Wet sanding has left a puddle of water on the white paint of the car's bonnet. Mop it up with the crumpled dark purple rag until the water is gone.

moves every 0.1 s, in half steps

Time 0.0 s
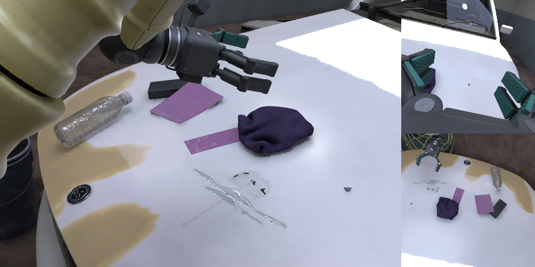C528 R521585474590530531531506405112e523482391

R500500500500500500474
R500500513497498503500
R503502533493496511500
R507508553490492519500e513508489
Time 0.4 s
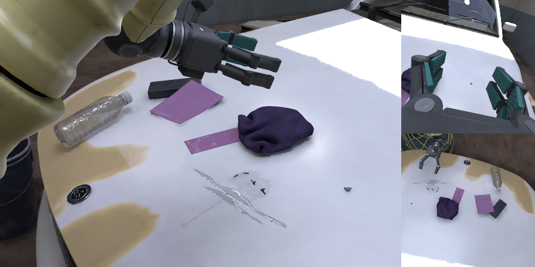C528 R522585478588536532533504406086e523481391

R509516565487490524500e518516491
R509524578484488527500e517522500
R510532586483486530500e517526511
R509540588483486530500e518532519
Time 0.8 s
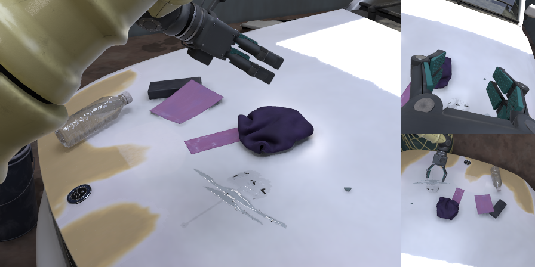C528 R524591495576556533540500408086e527486392

R508546586483486530500e518536525
R509554582484484531500e517542530
R510558579484484531500e519546534
R512562574484486531500e519552536
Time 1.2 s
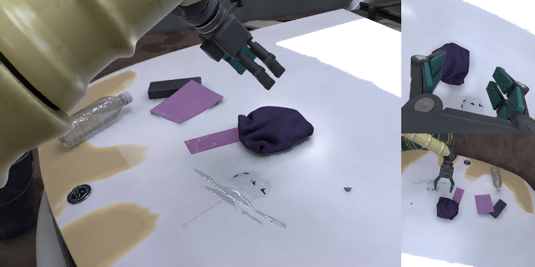C528 R526603513559575531549498413086e529494399

R514568567484486531500e520560537
R514570557485486529500e522562532
R515566541487486528500e523560523
R514556527488488526500e523554515
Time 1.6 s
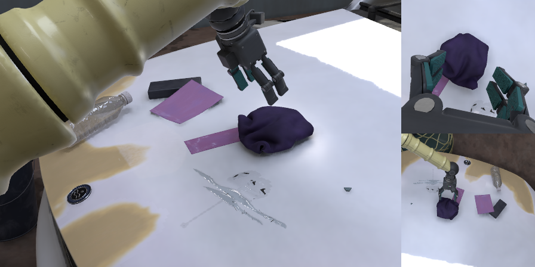C528 R529617524539589525557499418086e533506407

R511544517489490521500e521548510
R507530508492494514500
hold
R498500501
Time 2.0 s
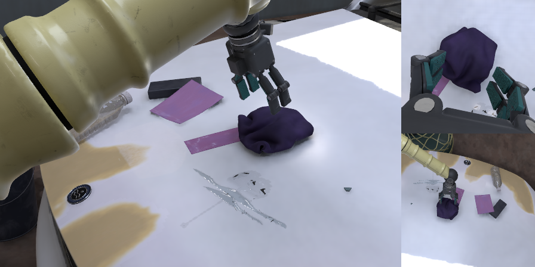C528 R531622526530593522560500420086e536513409

hold
hold
hold
R506522504
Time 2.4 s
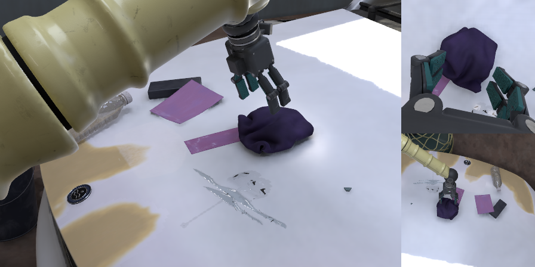C528 R531622526531592523560500420086e536513409

R510544511
R514560514e502534523
R516558515e503536520
R514548510e502530518
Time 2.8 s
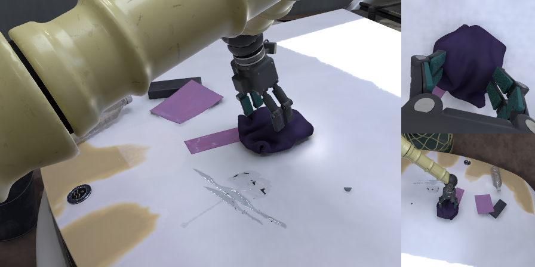C528 R534635529530593522560500420086e536519414

R509534507
R504516505
R501506502
hold
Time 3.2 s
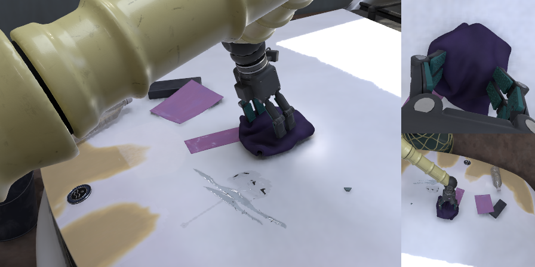C528 R535638530531593522560500420086e536522416

hold
R498500501502500499490
R500502500502500499490
R500502500500500500490
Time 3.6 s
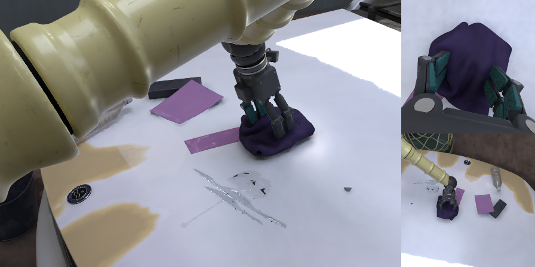C528 R535638530531592523560500420076e536522415

R500502500500500500490
R498502501500498500490
R500502500500498500490
R500500500500500500490
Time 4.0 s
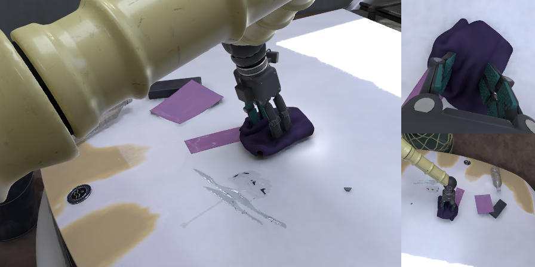C528 R535639530530592523560500420056e536522415

R500498500500502500490
R498480501500500500490
R497458499500500500490
R497434497498500501490e503474478
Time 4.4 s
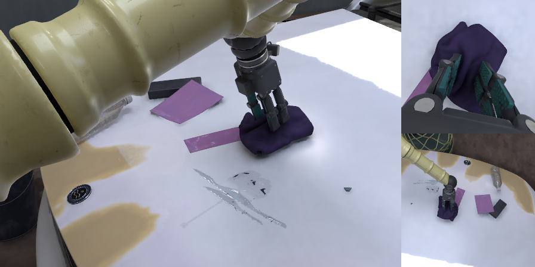C528 R535633529530592523560500420036e536520414

R497420492498500501490e505470468
R492412477499500503490e507460455
R484416457499500503473e509454443
R472444429e516460432
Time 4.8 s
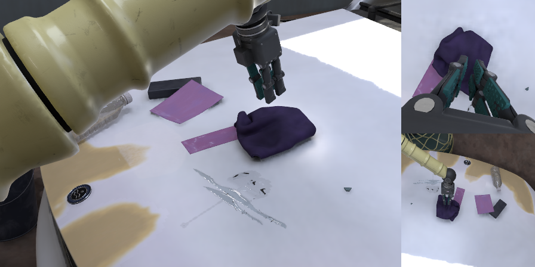C528 R533615523529593523560501420003e537512405

R465478409498500501500e521472429
R461508399e523486430
R461524399e524494436
R463542405497500503500e523506447
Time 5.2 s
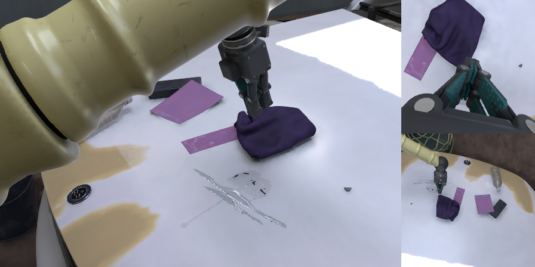C528 R525617502529593523561501420000e542508390

R467556416e520514463
R476570434e517524483
R482572456496500501500e513526500
R489566474e508526510
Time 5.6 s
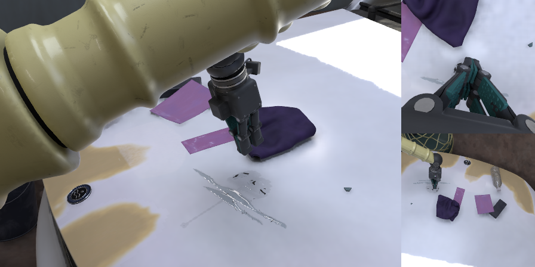C528 R520632489527594521561500420000e546512385

R493550486e505522513
R495528491
hold
hold
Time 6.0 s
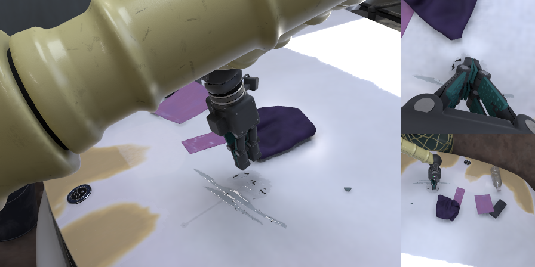C528 R520637488527594521561500420000e547515386

R500500500
R501496502500500500540
R504482511500502500540
R508464527500502500540
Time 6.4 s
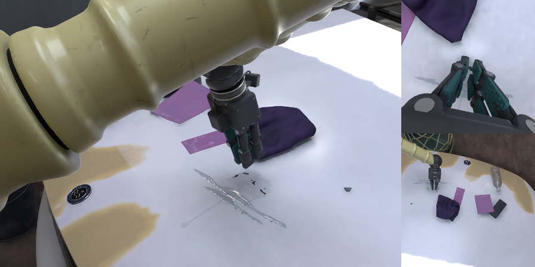C528 R521635490527594521560500420022e546514387

R513456546500500500540
R516456562498500501540e486490526
R522464579498500501538e485498540
R528478590e479504554
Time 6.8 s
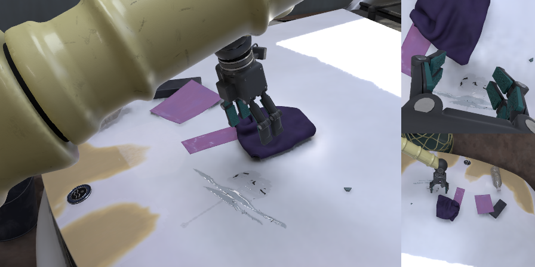C528 R525626504527594520560500420089e543512392

R531496597e477514566
R532514595e479526570
R531536580
R530550566503500501500
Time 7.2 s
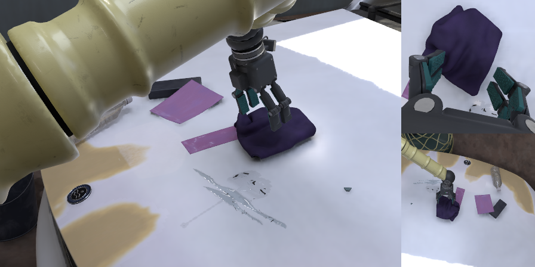C528 R532631523526595519560499420088e538517407

R525554546
R519550529502500499500
R512540517e499530522
R509528507
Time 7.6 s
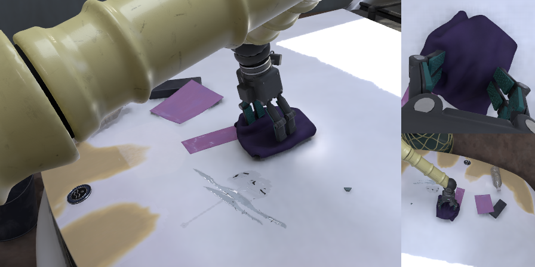C528 R536641529526595519560500420088e537524415

R504516501
hold
hold
R500500500
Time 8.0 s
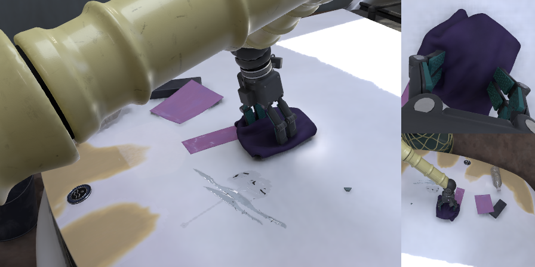C528 R536642529526594520560500420088e537525416

R500500500500500500490
R500500500500500500490
R500502500500500500490
R500502500500500500490
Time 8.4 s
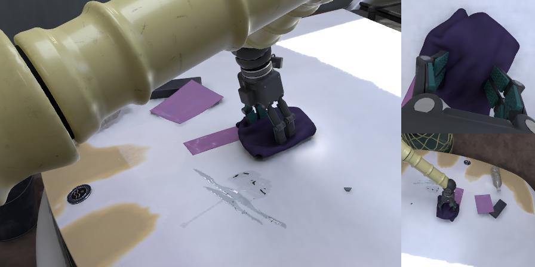C528 R536642529526594520560501420076e537525416

R500502500500500500490
R500504500500500500490
R500506500500500500490
R500506500500500500490
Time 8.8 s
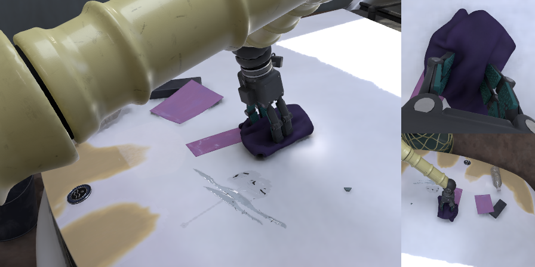C528 R536641529526594520560501420056e537525415

R500506500499500498490
R502508499497500499490
R502508499498500501490
R502510499500500500490
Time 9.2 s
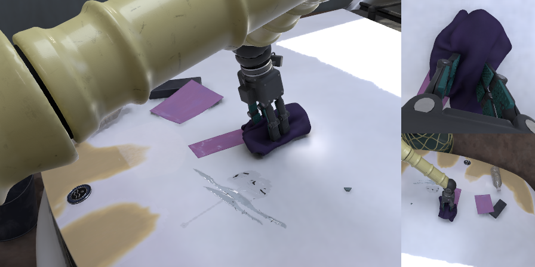C528 R536641529526595520560501420038e537525416

R502510499500500500490
R500510500499500498490
R500510500499500498490
R502510499500500500490
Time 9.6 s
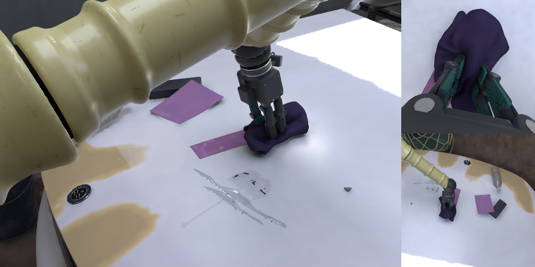C528 R536641529526594520560501420021e537525416

R501510497498500501490
R501510497497500499490
R502510499499500498491
R502510499500500500492
